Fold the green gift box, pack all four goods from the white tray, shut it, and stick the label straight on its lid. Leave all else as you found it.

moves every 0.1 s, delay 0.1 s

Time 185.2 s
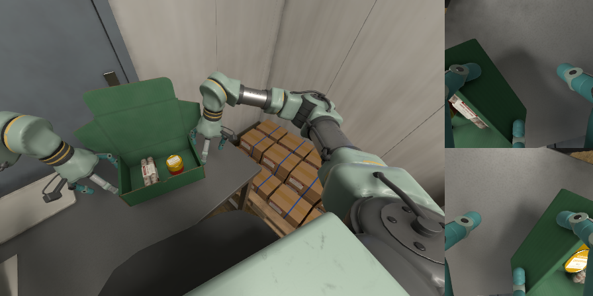C548 R487617352481598491412479458103t500441646i551530647m448530647e567571347 L412617316519598509411521458103t500560647i552470647m448470647e370566248

R494529495e493531501 L508529502e503530507
R494528495e493531501 L508528502e503530507
R494526495e493529501 L508525502e503529508
R494525495e493528501 L508524501e503529508
R494523495i503518496e492527502 L508523501e503528508
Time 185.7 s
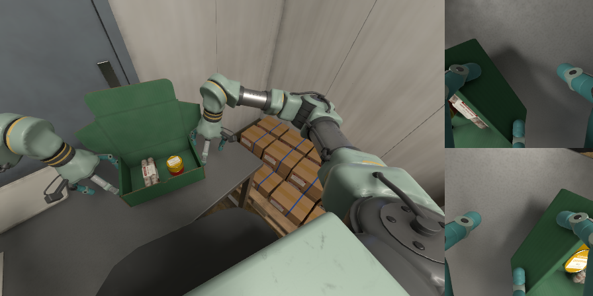C548 R487618352481598491412479458103t500441646i551530647m448530647e567571347 L412617316519598509411521458103t500560647i552470647m448470646e370566248

R494524495e492528502 L508525502e503529508
R494526495e493530501 L508526502e503530508
R494526495e493530501 L507526502e503530508
R494523495e492528502 L507522502m496489499e503528508
R494515495i503517497e492521502 L508515502e503521508
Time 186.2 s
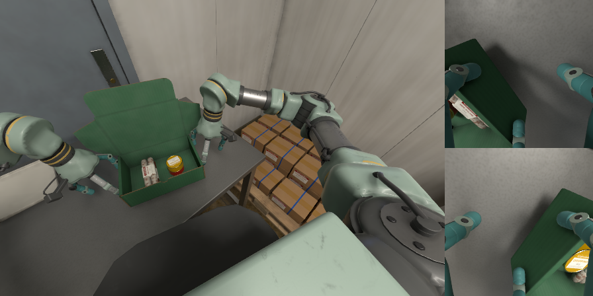C548 R487617352481598491412479458103t500441646i552530646m449530647e567571347 L411617316519598509411521458103t500560647i552470647m448470647e370566248

Rm498510498
L508500502
hold
Ri502518498m498511498
hold
hold
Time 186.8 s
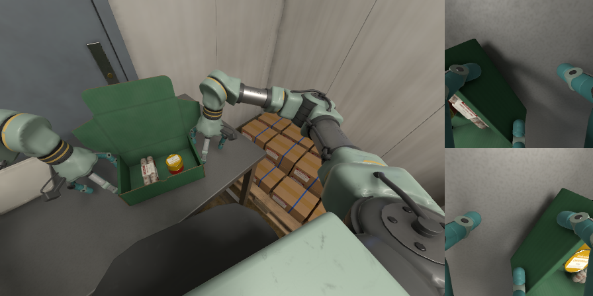C548 R487616352481598491412479458103t500441646i552530647m449530646e567570348 L411615317519598509411521459104t500560647i552470647m448470647e370565248

R494508495t500507500i494503500m505500500 L508508502
R495517495t500512500i490496500m511495500 L507516501
R502518498i490496500m511495500 L503517499m497490498
R510512502t500507500i488498500m512497500 L498510497
R517504506i487499500m513498500 L493503495
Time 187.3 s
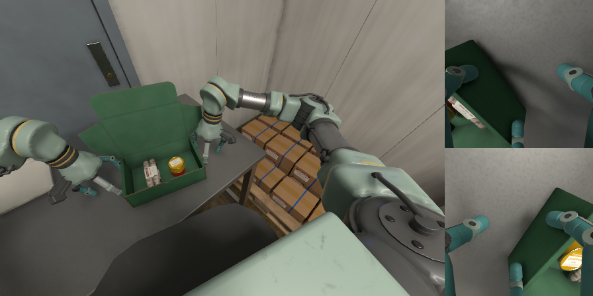C548 R488620352481598491412479458078t500452646i543519647m458521646e568573347 L412620316519598509411521459109t500560647i552462646m447465646e370568248

R522500508t500508500i487498500m512496500 L488497492i503488498m498495499
R524490506t500511500i488496500m511495500 L478483484i501494499m501505501
R524478502t500512500i489495500m510494500 L469467477500498498500i498505501m502509501
R524468499t500512500i495498500m504498500 L466449477498494490500i496514503
R521461496503498501500t500510500i495497500m504497500 L469438482495489479500i496515503m502505501
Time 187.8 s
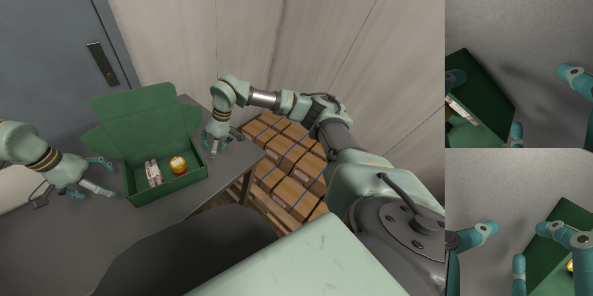C548 R496616354481598491412479458045t500467646i526515647m474515647e575570346 L403613311521597509412523457111t500560647i554457645m447468646e366564239

R511447495516491502500t500505500m503498500 L478430493493484467500i498512502
R498432494532482504500i497498499m503498499 L485427503491480459500i499507501
R488419492545476505500t500506498i491495497m509495497 L489427512491478455500i500504500
R483414491551473506500t500502499i497498499m502499499 L489430519491478456500
R483417491550474506500t500505499i495497498m505497499 L485444532493483466500
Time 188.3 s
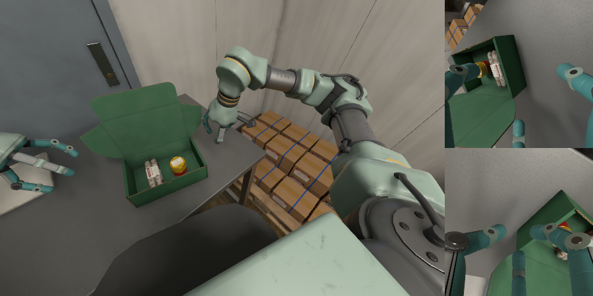C548 R496591353474593525424496435029t500476645i519511645m481511645e579554346 L397586312564576511447553434104t500560647i552470647m448470647e365559237

R484423492547475505500t500498502i504502502m496502502 L480460544496489479500
R480428496542477505500 L482476544498495490500
R471429501538479504500t500497501 L488487531
R458432506530483504500i502501500
R444439512521489503500
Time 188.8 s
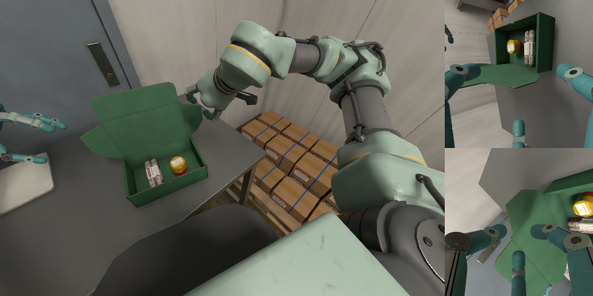C548 R485561354455565561446534423036t500474647i522513647m477513647e574537345 L391574325576563514464559428104t500560647i552470647m448470647e370553252

R432447516512494502500
R426454521506498502500 L500499498
R426466522e435476499
R429481523503500503500e441482497
R439497520504500503500e451486495
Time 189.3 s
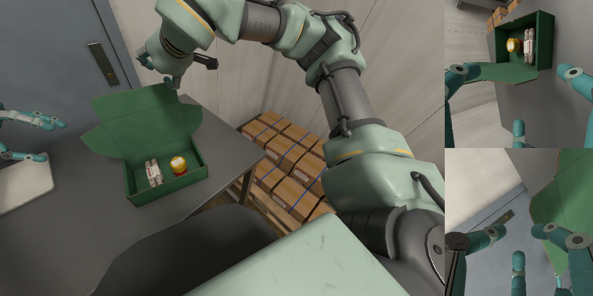C548 R458544361450557565449541425036t500473647i523513646m477513647e552526346 L391575326576563514464559428104t500560647i552470647m448470647e371553252

R451511516504500504500e461497497
R468517509503500503500e475499498
R485519499502500502500e488501499
R499516490
R508517482501500501500
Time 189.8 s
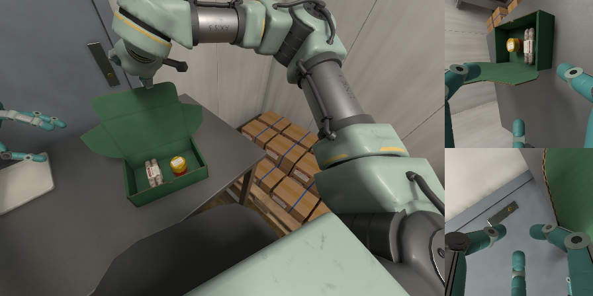C548 R444548365448552568447543427033t500473647i519508645m477513647e542523345 L391574325576563515464559428104t500560647i552470647m448470647e371553252

R508523484502500502500i505506502e502507503
R505532492503500503500i509510504e501511504
R501542500503500503500i514514506e500511504
R499550504502500502500i521518508e496505501
R498556505501501501500i532525512e492493497
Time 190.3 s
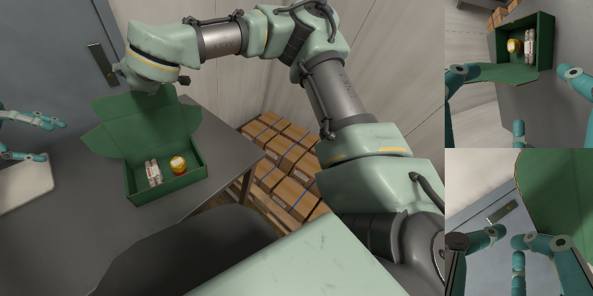C547 R445555362446547570446544428022t500473647i500495635m477513647e542523346 L391574326576564515464559428104t500560647i552470647m448470647e370553254

R498556504i539530514e486481491
R500536501i527523505e487473488
R503520498e490480490
R504509497500500501500i510510501e495491495
Ri507507501
